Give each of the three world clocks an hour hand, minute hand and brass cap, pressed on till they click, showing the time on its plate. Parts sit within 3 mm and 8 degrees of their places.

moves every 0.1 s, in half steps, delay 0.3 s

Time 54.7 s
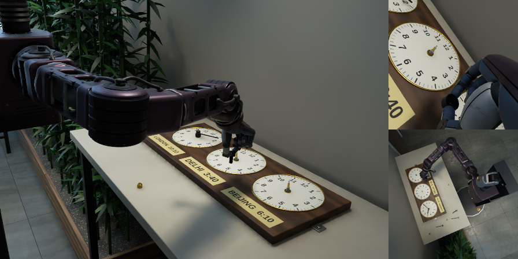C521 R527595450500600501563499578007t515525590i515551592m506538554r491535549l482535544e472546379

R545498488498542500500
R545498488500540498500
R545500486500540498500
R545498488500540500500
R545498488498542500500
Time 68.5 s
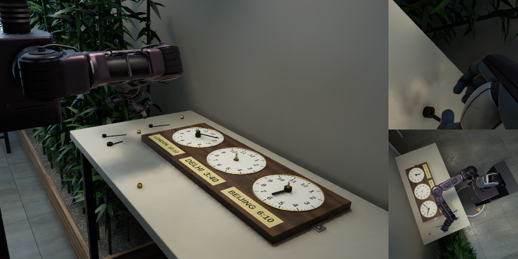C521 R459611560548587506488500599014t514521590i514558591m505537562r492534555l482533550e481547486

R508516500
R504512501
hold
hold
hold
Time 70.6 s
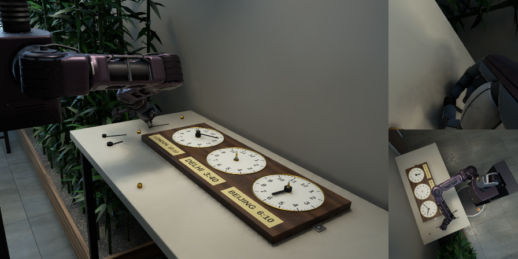C521 R463619560549587506489500599003t514526590i516548591m505537558r492534552l482533548e481552485

R498492500m500501499r499501499l500501499
R500482500
R503466496
R506452489500502502500
R519438473500506502500r500501499l500501499
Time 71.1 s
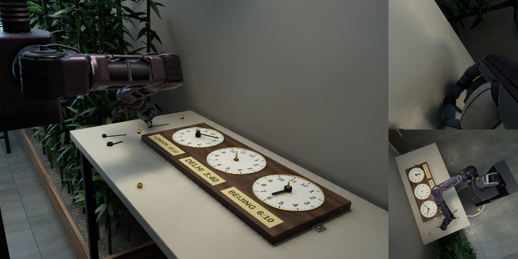C521 R463619560549587506489500599004t515526590i516548591m505537555r492534550l482533545e481552485

R533430457500508502500e529440457
R548432440500512502500
R557438427500516502500
R565452417500518502500
R569466413500518502500e534470407
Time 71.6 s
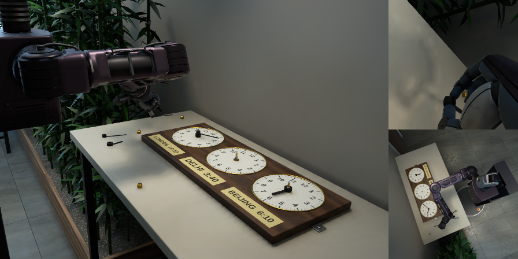C521 R467606555548588504492499600004t515526590i516548591m505538554r492535548l482535544e486542479

R572482412500518502500e528482406
R570492411500518502500e522488404
R570498411500520502500e516494403
R570498411500520502500
R572500410498520502500
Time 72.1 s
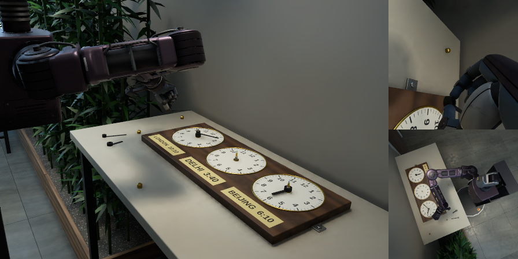C521 R484595534546589498507499600004t515526590i516548591m505538554r492535548l482535544e495533457

R572500410498518502500
R569500413498518500500e494500405
R570500411500520500500e487500408
R572498412500520500500
R570500411498520500500
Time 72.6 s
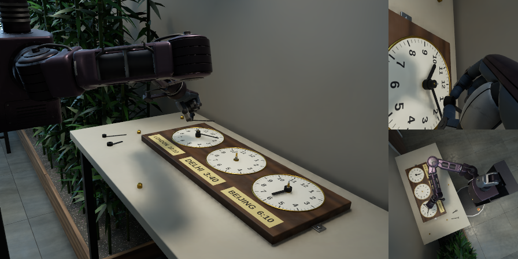C521 R503595511544589490523499597004t515526590i516548591m505538554r492535548l482535544e497534432

R572498412498520500500
R569500413498518500500e475506430
R572500412498518498500e473504438
R572498412498520498500
R569500413498520498500
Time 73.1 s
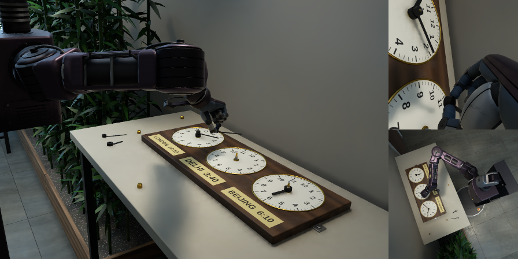C521 R521595488541590483539499592004t515526590i516548591m505538554r492535548l482535544e493535410

R569498413498518498500
R572502412496518497500
R571504414496520497500
R569516413496520497500
R564524419499518496500
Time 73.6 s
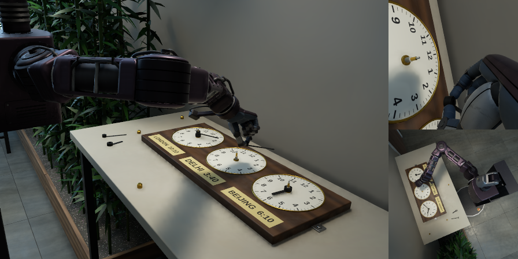C521 R540596465539589476554500584004t515526590i516548591m505538554r492535548l482535544e487538396

R554530431499514496500
R543532447498510498500
R524526468498506498500
R511518486498504498500
R503508494
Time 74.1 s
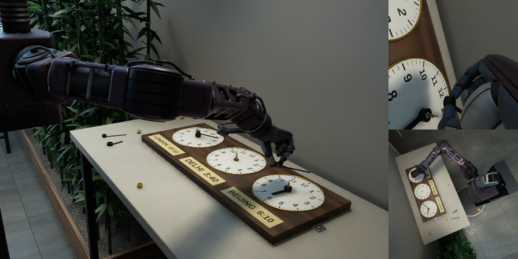C521 R557600444536588469566500575004t515526590i516548591m505538554r492535548l482535544e484541392

R500502500
hold
hold
hold
hold
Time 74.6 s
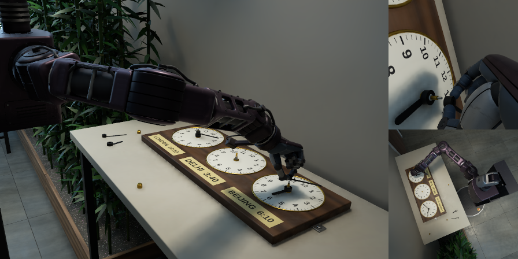C521 R561605439536587467569500573004t515526590i516548591m505538554r492535548l482535544e485542393

R499500504
R501504504
R501506506500498500500
R501506506
R501506504
R499508504
R498510502
R498510502
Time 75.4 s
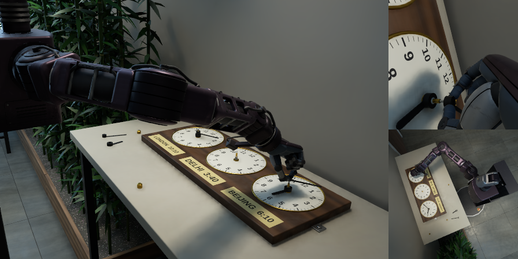C521 R561606440536587467568500573004t515526590i516548591m505538554r492535548l482535544e485543394

R498508500
R498508502
R498508502
R498506502
hold
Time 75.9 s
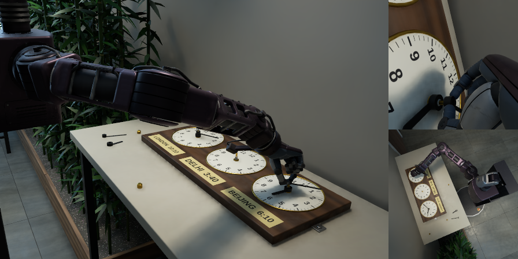C521 R562608440536587467568500573004t515526590i516548591m505538554r492535548l482535544e486544395

R498500502
hold
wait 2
Rt501502499i500498499
Rt500500499i500499500
Rt500498500i500502500
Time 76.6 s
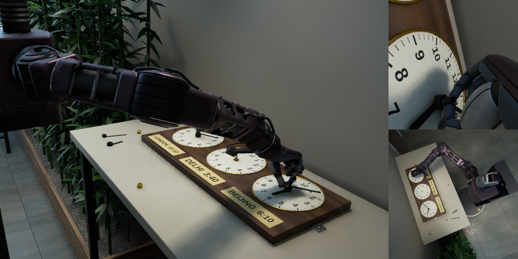C521 R561610440536587467568500573004t515526590i516548591m505538554r492535548l482535544e486544395

Rt500497500i500503500
hold
Rt500499500i500503500m500500501r500500501l500500501
R498498500t500502500m500499504r500500503
R496496497i499502500m500499506l501498503
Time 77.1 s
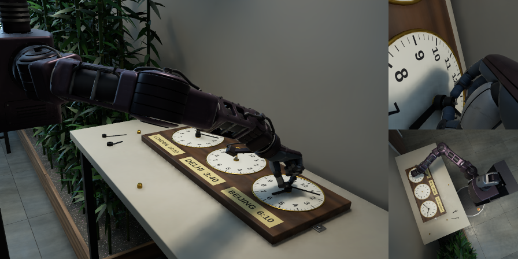C521 R561610440536587467568500573008t515524590i516551591m505538554r492535548l482535544e486544395

R496492497506502503500m500499505l501498503
R496486497515508507500m500500504r500500502l500499502
R498486498520514512500l500500501
R500490500522516514500r500500502l500500501
R500496500522516514500l500500501
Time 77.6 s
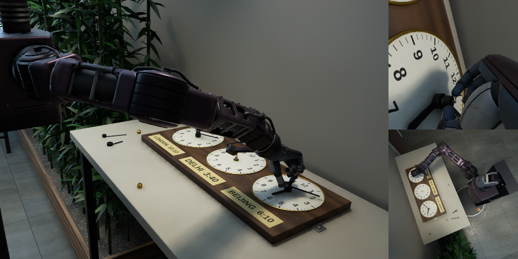C521 R561609440534589469569499573007t515525590i515554591m505536560r492535551l482533547e486544394

R500498500522516514500r500500502l500500501
R498498498520516514500l500500501
R498498500519516516500l500500501
R498498500516512513500r500499501
Rl501500501
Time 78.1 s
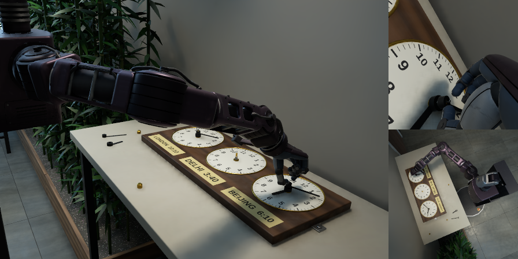C521 R561608440520597483578495562007t515525590i515554592m505537562r492535554l482533549e485544394

hold
hold
Rt500504500i501495500
hold
hold
Rt500502500i500498500
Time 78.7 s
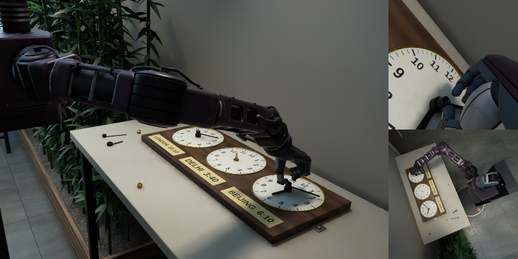C521 R561608440512599490583496556007t515525590i515554592m505537562r492534555l482533550e485544394

Rt500500501i499500500
Rt500500499i500497499m500500499r500500499l500500499
Rt500501500i500499500m500500501r500500501l500500501
Rt500502499i500498499m500500499r500500499l500500499
Rt500501500i500501500m500500501r500500501l500500501
R498500500
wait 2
Rr500500499
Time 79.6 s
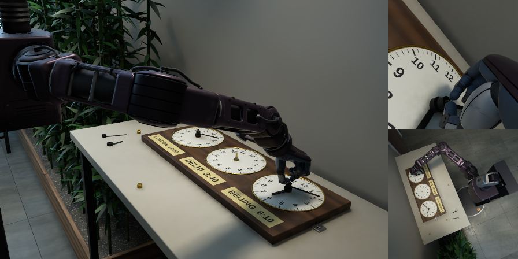C521 R561608440512599490583496556000t515530590i515548591m505536562r492534556l482533550e485544394

hold
R498502502
R498508502
R498508502500504500500
R498504502500510500500
R498508502500512500500
R498512500t500502499i500498499m500500498r500500499l500500498
R498514500i500498500m500500497r500500497
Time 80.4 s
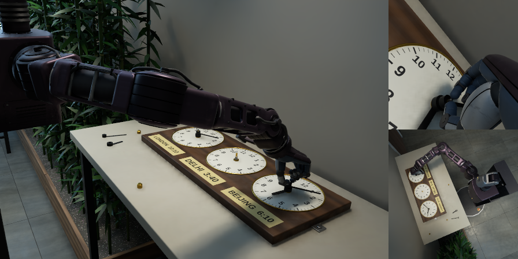C521 R561609440512599490584495555000t515530590i516548591m505536563r492534555l482533551e486544394

hold
Rm500500497r500500498l501500498
hold
Rm500500498r500501498l500500498
hold
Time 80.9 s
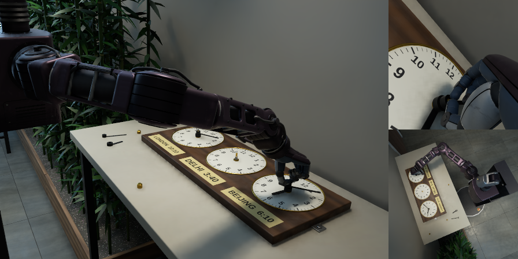C521 R561609440512599490586495551000t515533588i516546589m505536560r492534553l482533548e486544394

R498506500
R498502500498502502500e499492504
R498502500498508502500
R498502500500514500500
R496502501500518500500t501501501m500500499l500501499
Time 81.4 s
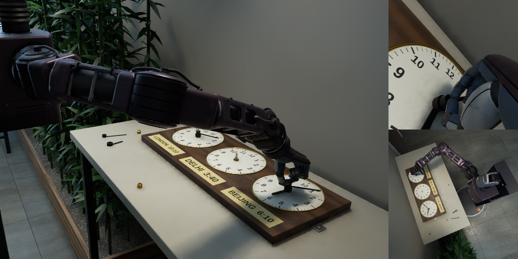C521 R561609440512599490586495551000t515533588i516546589m505537557r492535551l482533546e486544394

R496504499500518500500
R498508500500514500500m500501500l501501500
R498512500t500500501m500500501r500500501l501500501
Rt500499501m500500502
R498512500498502502500r500500502l500499501
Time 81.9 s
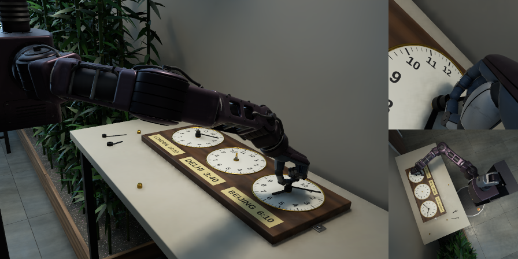C521 R561609440510599489591495541000t515533589i516546590m505537557r492535551l482534546e486543395

Rm500500502l500500501
Rt500500501m500500501l500500501
Ri500499501r500500499
R498508500m500500499l500500499
R498504500t501501501m500500498r500500498
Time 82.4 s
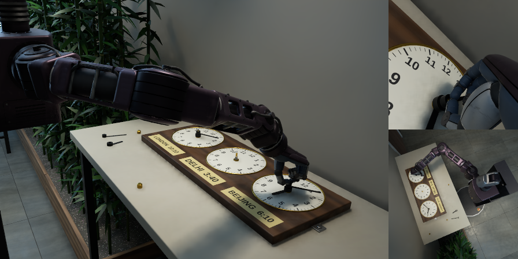C521 R561609440510599489592495538000t514533588i516546589m506537559r492535553l482533547e486543396

R498502500500504502500
R498502500500510500500i500500501
R498504500500514500500t500500501
R498504502498516500500m500500501r500500501
R498506502498514500500l500500501
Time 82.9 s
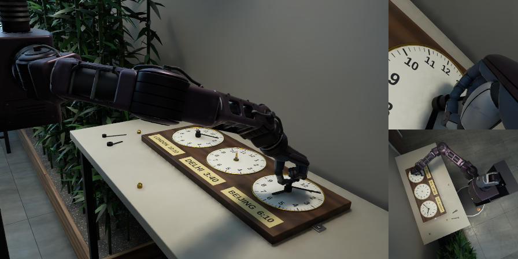C521 R561609439509599488593496536000t515533589i516546590m506537557r492535551l482533546e486543395

R498510502t500499500i499501501m500500502r500500502
R498512500
Rt501499501l501500501
Rm500500501
Rt501500501i500500502
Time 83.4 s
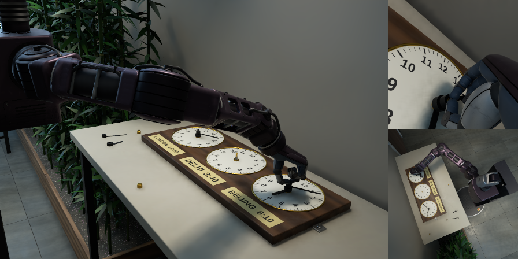C521 R560609439509599487596495527000t514533589i516546590m506536559r492535552l482533547e487544396

hold
R498512500t501501501i500499501m500500499r500500499l500500499
R498516500m500500498
R498522500r500500498l500500498
R498528500m500500498
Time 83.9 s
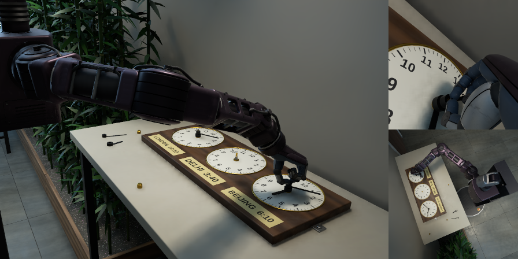C521 R561609439509599487596495527000t515533589i516546590m506536560r492535553l482533548e487544396

R498532500
hold
R500530500
hold
hold
